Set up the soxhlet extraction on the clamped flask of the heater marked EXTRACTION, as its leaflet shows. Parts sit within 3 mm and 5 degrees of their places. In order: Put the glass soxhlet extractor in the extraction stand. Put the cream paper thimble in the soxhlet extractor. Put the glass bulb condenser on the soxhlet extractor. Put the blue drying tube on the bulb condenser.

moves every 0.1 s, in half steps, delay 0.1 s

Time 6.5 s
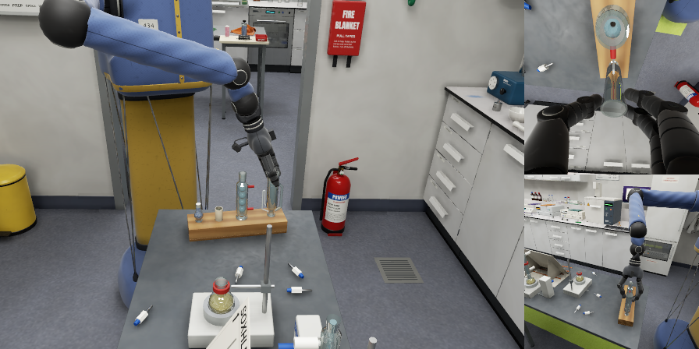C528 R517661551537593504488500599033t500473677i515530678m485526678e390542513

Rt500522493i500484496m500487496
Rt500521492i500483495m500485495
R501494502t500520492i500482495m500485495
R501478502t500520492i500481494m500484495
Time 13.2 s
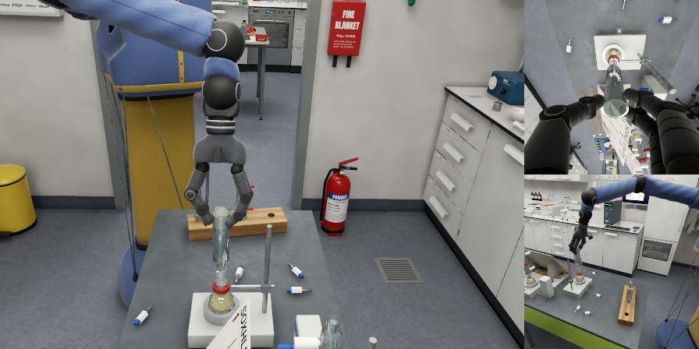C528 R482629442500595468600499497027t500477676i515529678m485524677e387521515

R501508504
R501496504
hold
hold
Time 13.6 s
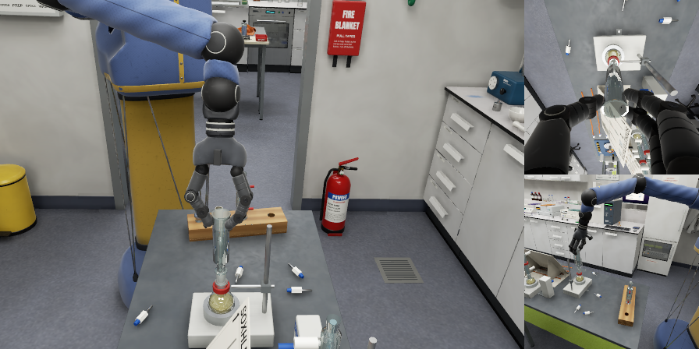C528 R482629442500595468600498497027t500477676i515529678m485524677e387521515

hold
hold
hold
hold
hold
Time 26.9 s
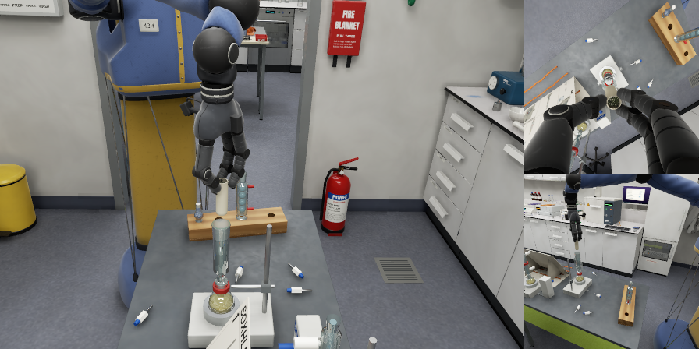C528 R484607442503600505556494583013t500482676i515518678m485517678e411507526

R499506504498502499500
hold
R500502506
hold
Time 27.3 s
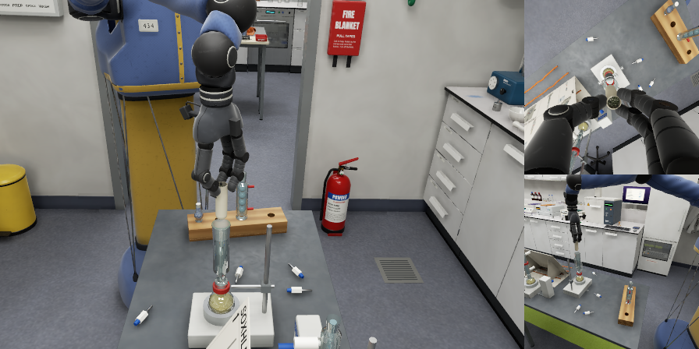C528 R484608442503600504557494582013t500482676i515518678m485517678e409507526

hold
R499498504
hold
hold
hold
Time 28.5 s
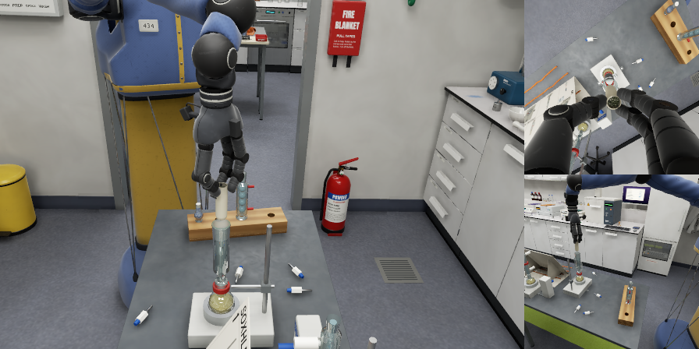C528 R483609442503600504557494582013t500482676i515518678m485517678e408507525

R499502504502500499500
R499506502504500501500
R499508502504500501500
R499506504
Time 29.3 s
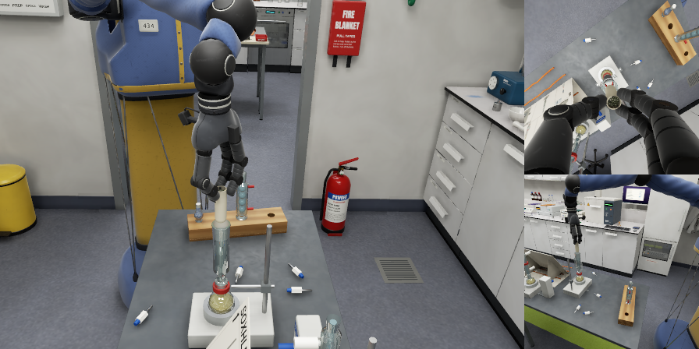C528 R483610442504600508556492582013t500482676i515518678m485517678e411510526

hold
R499500504
hold
hold
R500498506
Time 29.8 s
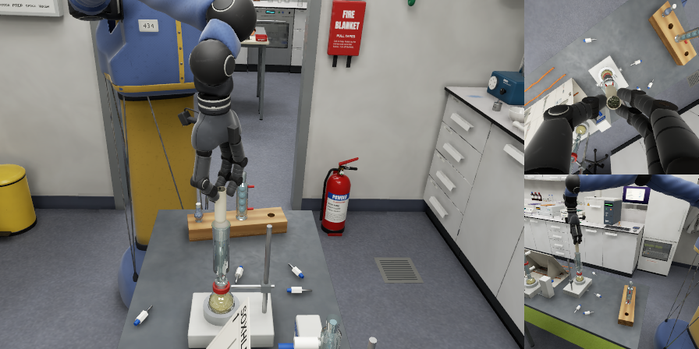C528 R483611442504600508556492582013t500482676i515518678m485517678e411510526

Rt500508497i500492497m500493497
hold
hold
R499508504
R500520506
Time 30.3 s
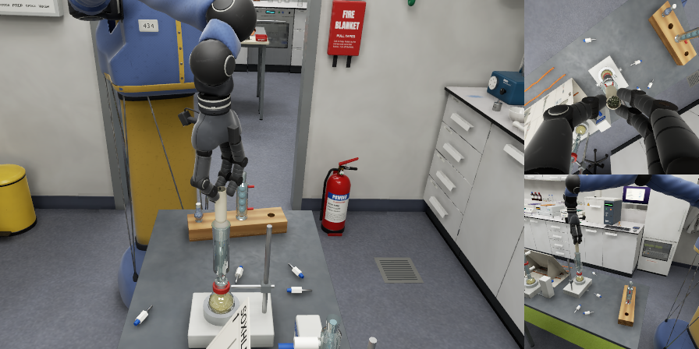C528 R483611442504600508556492582013t500481676i515518678m485517678e411510526

R500530506
R499534504
R499538504
R499538504
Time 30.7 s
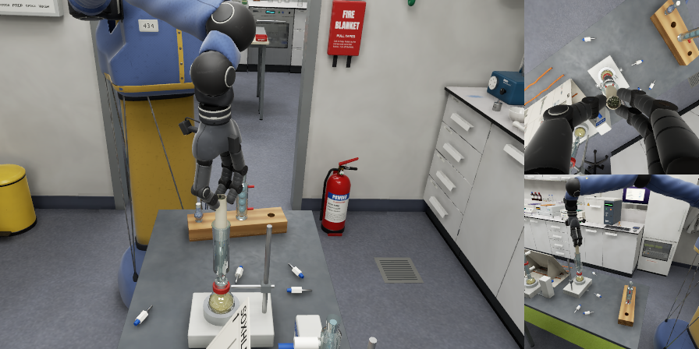C528 R483617442504600508556492582013t500481676i515518678m485517678e411513525

R499534504
R500532506
R500524506
R499514504
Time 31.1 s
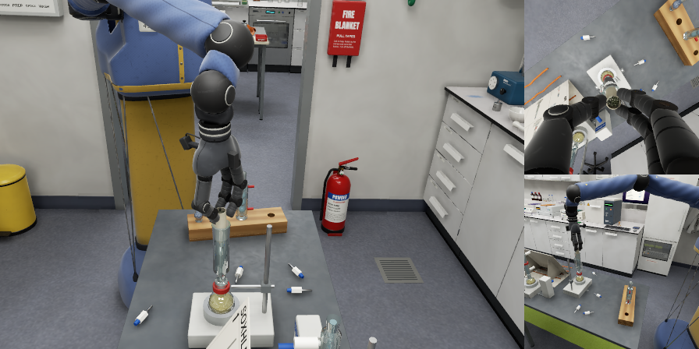C528 R483625442504600508556491582013t500481676i515518678m485517678e410518523

R499506504
R500502506
R500500506
hold
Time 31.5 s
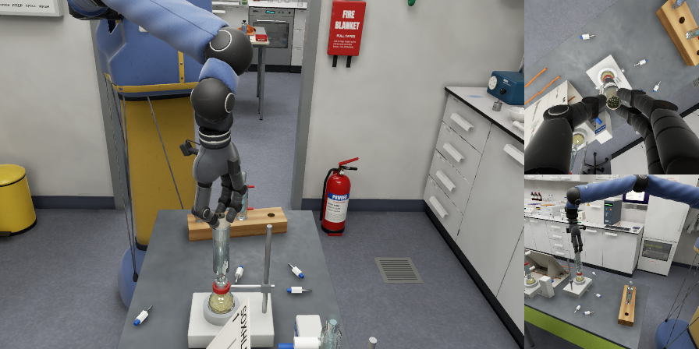C528 R483627442504600508556492582013t500481676i515518678m485517678e410519523

hold
Rt500504499i500496499m500497499
Rt500500499i500499500m500499500
Rt500499500i500502500m500502500
Rt500498500i500503500m500503500
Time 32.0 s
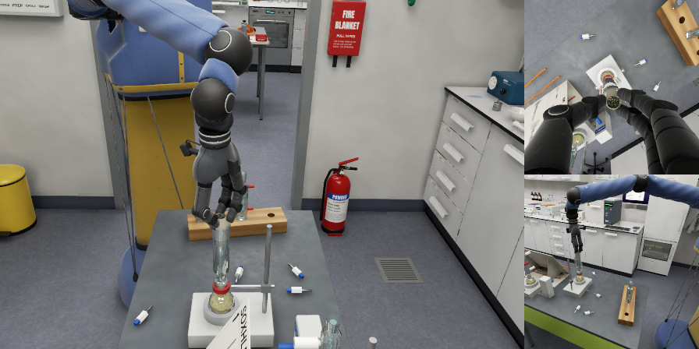C528 R483627442504600508556492582015t500480676i515518678m485517678e410519523

Rt500497500i500504500m500504500
Rt500492500i500508500m500509500
Rt500484500i500515500m500516500
Rt500484500i500516500m500517500
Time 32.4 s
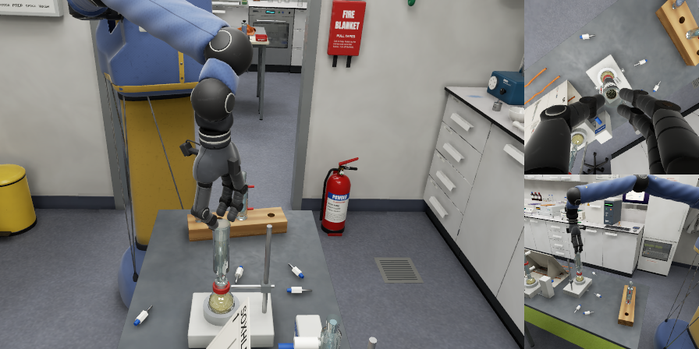C528 R483627442504600508556492582028t500474677i515525678m485524678e410519523

hold
hold
hold
hold
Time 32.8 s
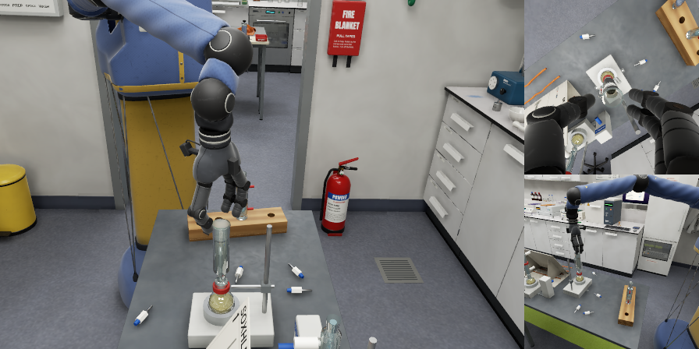C528 R483627442504600508556492582055t500460677i515538678m485538678e410519523

R500486506
R498466509
R498464528499496498500
R496480557496492495500e432478476
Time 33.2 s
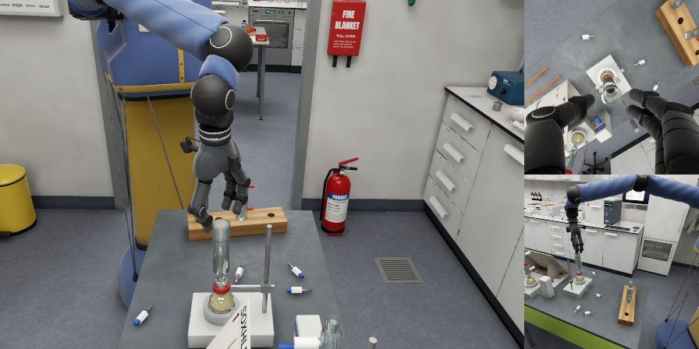C528 R483625442504600508556492582056t500460677i515539678m485539678e409517523

R493498579494488493500e402486467
R493506594494486493500e400490472
R499514607493484492500e408492478
R501520615495484491500e417500481
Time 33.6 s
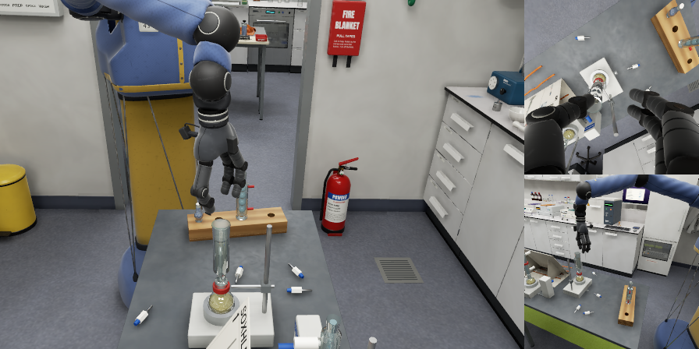C528 R482623457507600504549493587056t500460677i515539678m485539678e389511517

R498520613495484491500e425502485
R498520611495484489500
R498520611497484489500
R498522611497484489500
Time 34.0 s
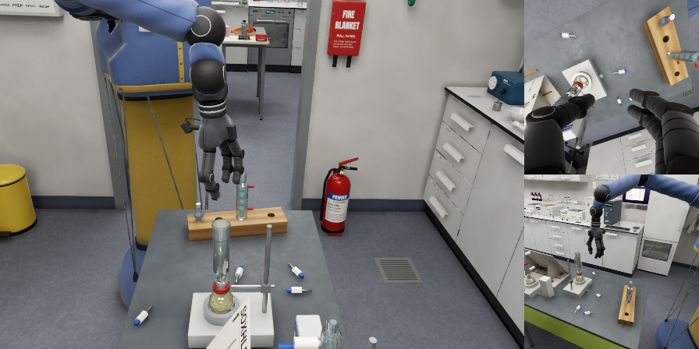C528 R482627480513599499539496592056t500460677i515539678m485539678e372509514

R496522612497484490500e456514492
R498522611497484490500e465514494
R498522611497484489500e469514495
R496522612497484489500e473524493
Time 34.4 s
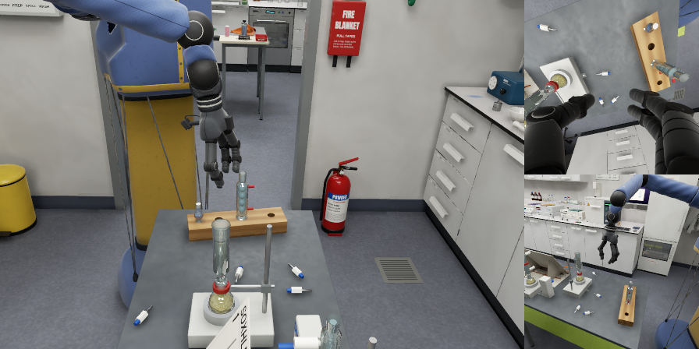C528 R482633505522598497526497596056t500460677i515539678m485539678e361512513

R495520610497484489500e473522493
R497522609497484489500
R499520609497484489500
R499522609499484490500
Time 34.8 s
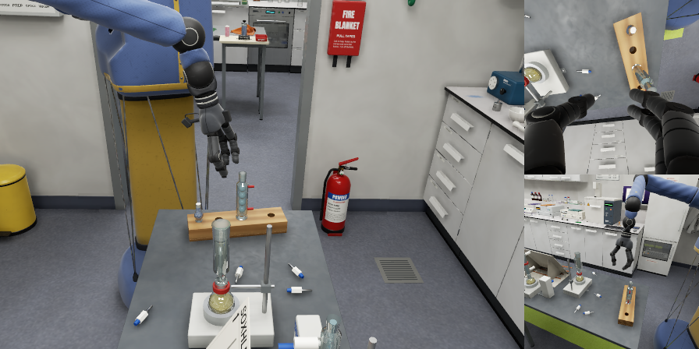C528 R481637525529596496516499599056t500460677i515539678m485539678e358514512

R499526602499486490500e496532493
R505536578500490492500e507534494
R511540549500492494500
R511534524
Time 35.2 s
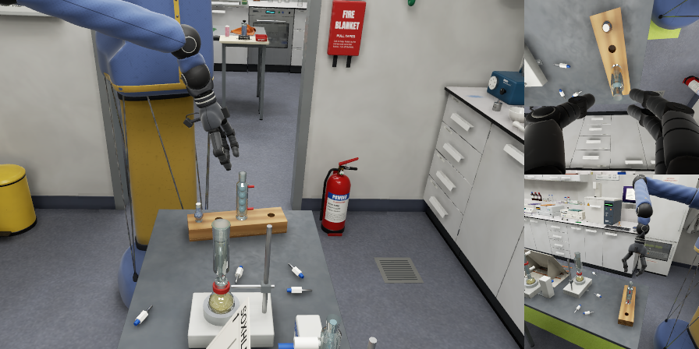C528 R482644547536593498506500600056t500460677i515539678m485539678e360522511

R509520508
R505510503
R503504503
hold
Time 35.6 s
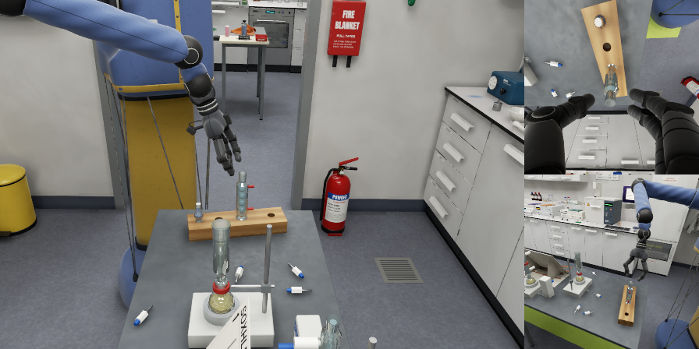C528 R484649548537593498505500600056t500460677i515539678m485539678e361525510

R501500502
R501500502
hold
hold
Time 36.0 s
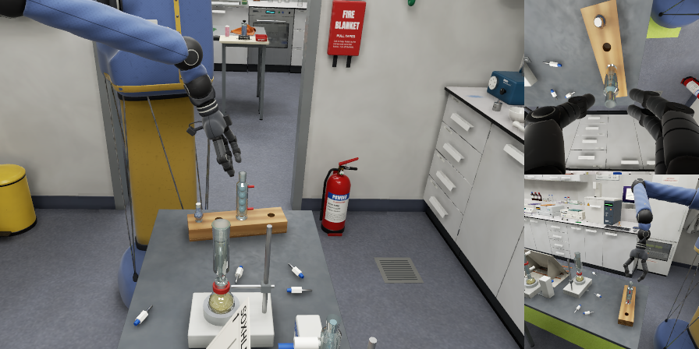C528 R483649548537593498505500600056t500460677i515539678m485539678e361526510

hold
hold
R502498501
hold
R502498501
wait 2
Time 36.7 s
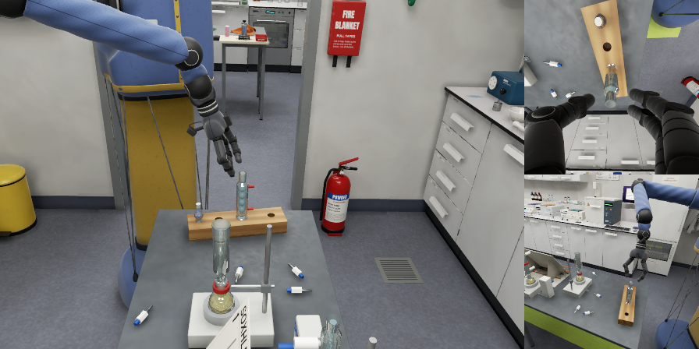C528 R484649548537593499505500600056t500460677i515539678m485539678e361526510

hold
R509518502
R517540501
R525564501e530546497
R529574498
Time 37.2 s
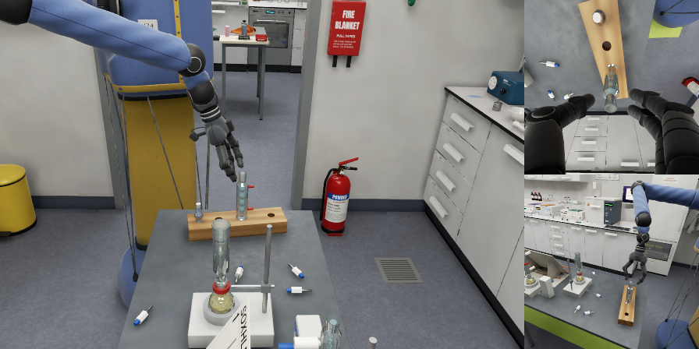C528 R486655548537593499505499600056t500460677i515539678m485539678e363529510

R527570500
R521558500
R515538500
R509522502
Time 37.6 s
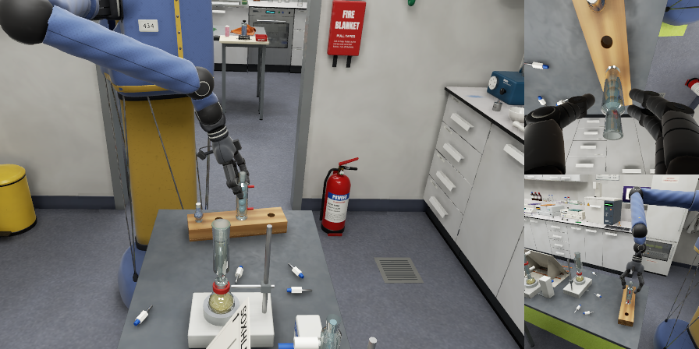C528 R491670546537593499505499600056t500460677i515539678m485539678e370541510

R505510503
R505504503
hold
hold
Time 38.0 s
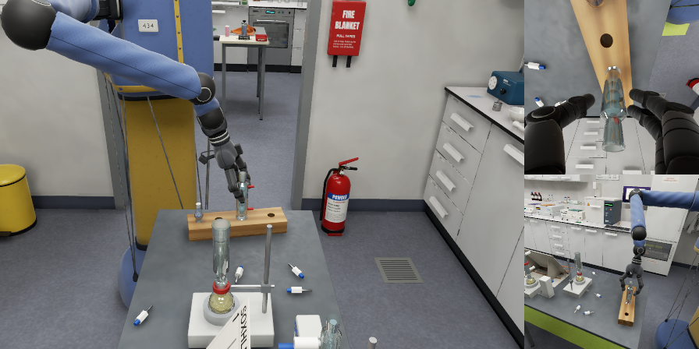C528 R492672546537593499505500600056t500460677i515539678m485539678e371543510

hold
Rt500505500i500495500m500495500
hold
Rt500505500i500495500m500495500
Rt500505500i500495500m500495500
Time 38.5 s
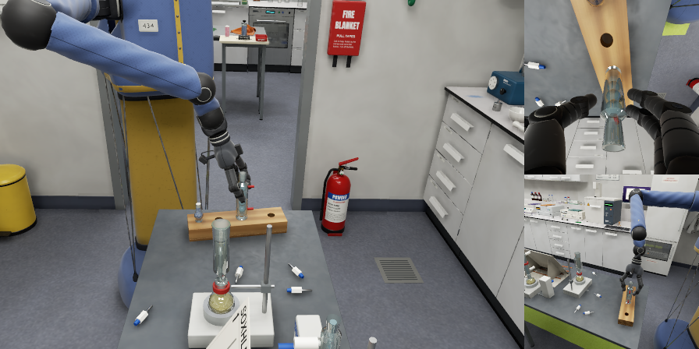C528 R492672546537593498505500600048t500464677i515535678m485535678e371543510

Rt500505500i500495500m500495500
Rt500505500i500495500m500495500
Rt500505500i500495500m500495500
Rt500505500i500495500m500495500
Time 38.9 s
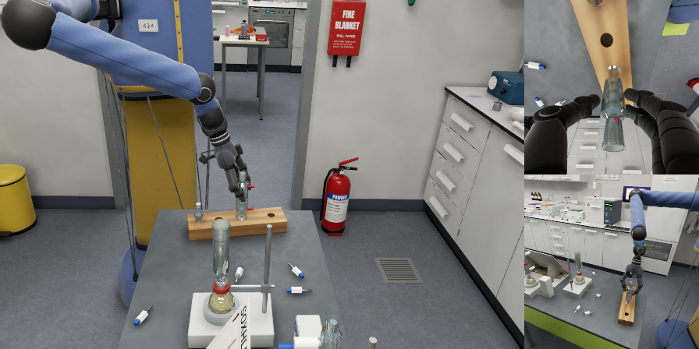C528 R492672546537593498505500600037t500470677i515529678m485529678e371543510

Rt500505500i500494500m500495500
Rt500499500i500499500m500495500
Rt500499500m500495500
Rt500506498i500494498m500497499
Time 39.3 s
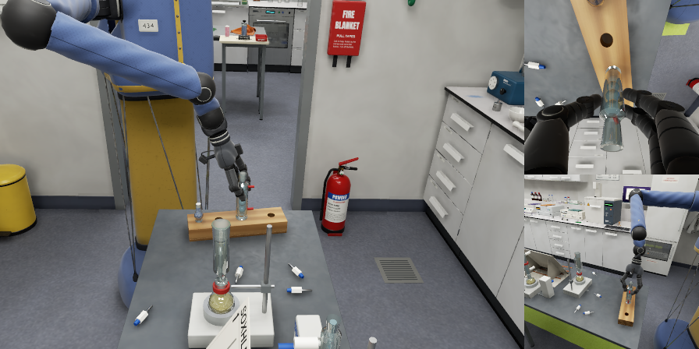C528 R492672546537593498505500600032t500471677i515527679m485524678e371543510

Rt500518494i500487496m500491497
Rt500524491i500483494m500487495
R501488502t500521492i500482494
R501468502m500486495e498472501
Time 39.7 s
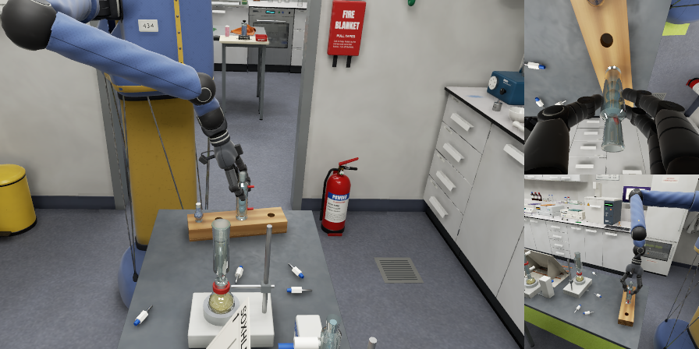C528 R492672546537593499505500600027t500475676i515527678m485523678e371543510

R501448502e496460501
R501436504t500521492i500481494m500485495
R499432490498506501500t500524490i500479493m500483494
R497430470499516502500t500526489i500476492m500481493
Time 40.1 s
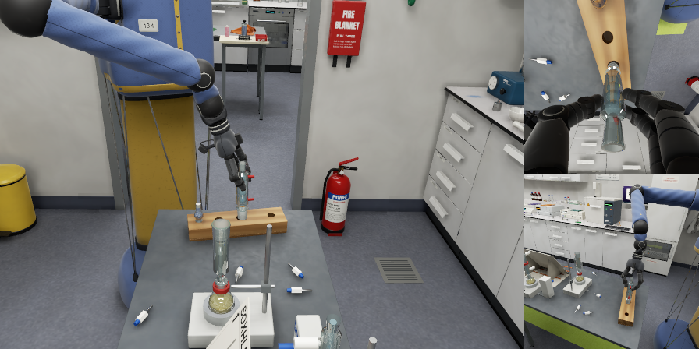C528 R492659545538593497507500600027t500475676i515526678m485523678e369533510

R499432448501526502500t500528488i500475491m500480492
R497440434500534500500e482462503
R495444426500538500500e482464503
R497444426500540500500e487466504
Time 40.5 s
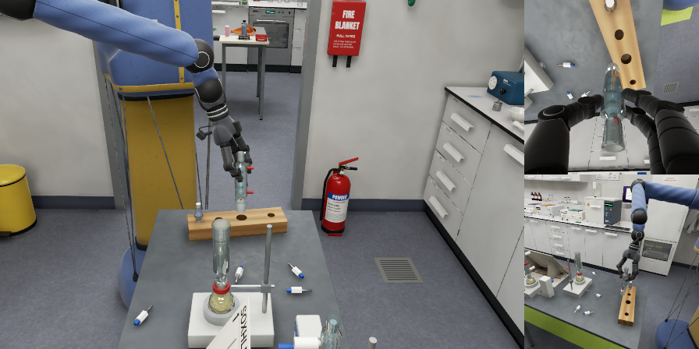C528 R491647532536593490529500596026t500475676i515526678m485522677e365525510

R496442424498540501500e491468505
R497444426499538502500e497472505
R497444426499538502500e497470505
R497444426498538501500e500470506
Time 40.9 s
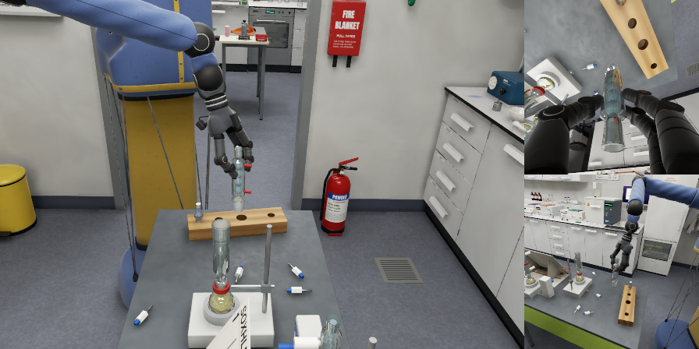C528 R489635515531593480555500584026t500476676i515526678m485522677e364518512

R497444426498538501500e504470507
R497442426498538501500e511472507
R497442426498540501500e512474507
R498442425498540501500e517476507
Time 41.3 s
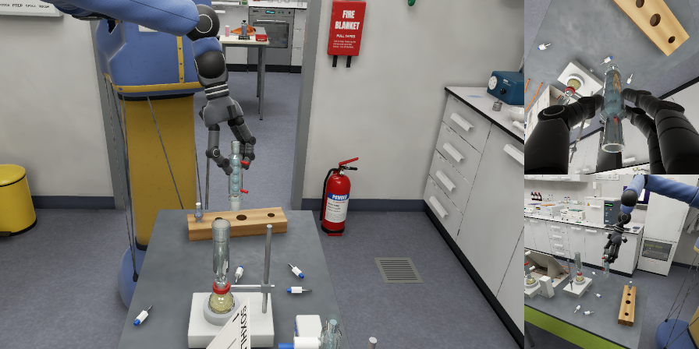C528 R488624499525593472576500565026t500476676i515526678m485522677e365511513

R498442425498538501500e519476509
R497444426498538501500e526478509
R496442424498538501500e528480508
R496442424499538502500e532482509
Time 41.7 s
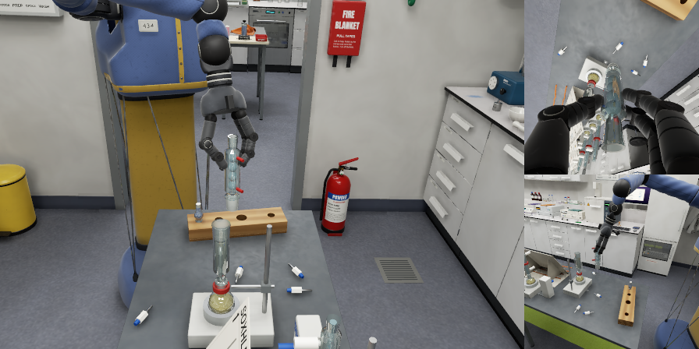C528 R487614484517593467589500545026t500476676i515526678m485522677e368507515

R497444426499538502500e539478513
R497444426498540501500e549450525
R498442425498540501500e561430536
R498440425498538501500e562446534
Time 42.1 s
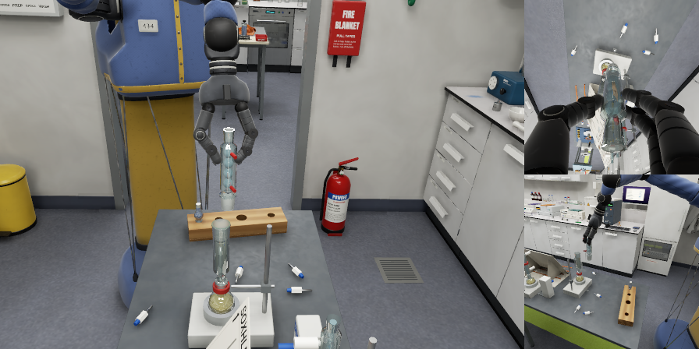C528 R485603467507593464598500518026t500476676i515526678m485522677e375499518

R497442426498538501500e566464530
R496444424498538501500e571476529
R498456432498534501500e569494521
R499484448498528501500e559520509
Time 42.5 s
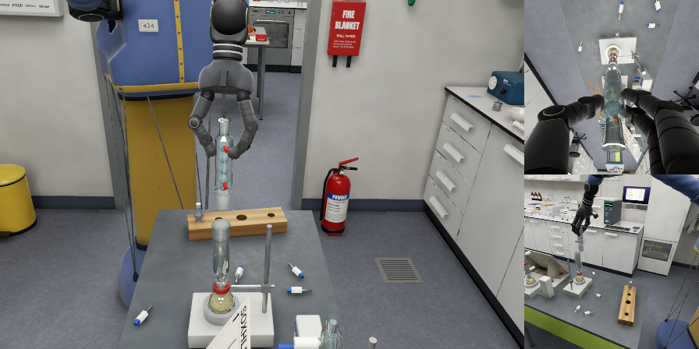C528 R484591450497593464600500490026t500476676i515526678m485522677e388489525

R498506467498518501500e542528502
R500516485498508501500
R499512498
R501506504
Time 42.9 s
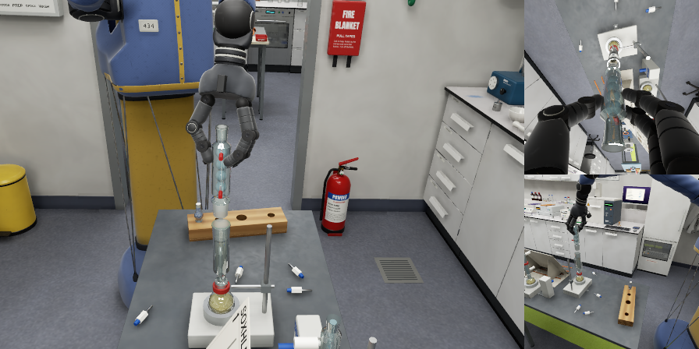C528 R483593444492593464598500479026t500476676i515526678m485522677e396491526

R502502506498500501500
hold
hold
hold
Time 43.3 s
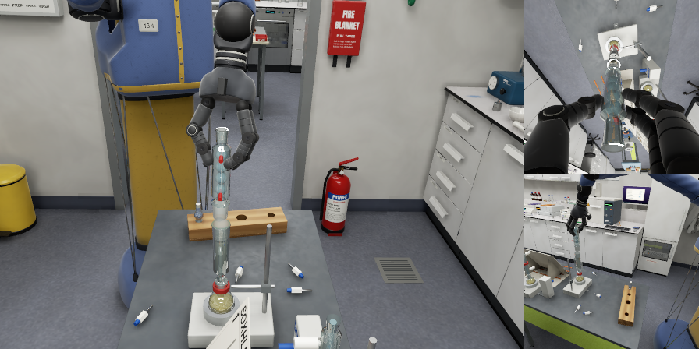C528 R484594444492593464598500479026t500476676i515526678m485522677e396492526

hold
hold
R501502502501498498500
R500508500503496497500
R500508500
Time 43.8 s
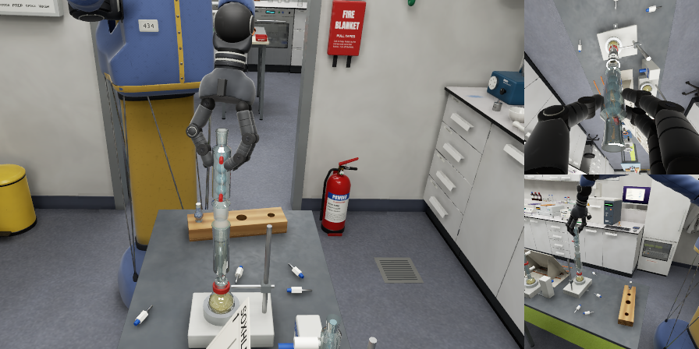C528 R483595444493593464598499480026t500476676i515526678m485522677e396492526

R501504502502498499500
R501502504
hold
R501498502
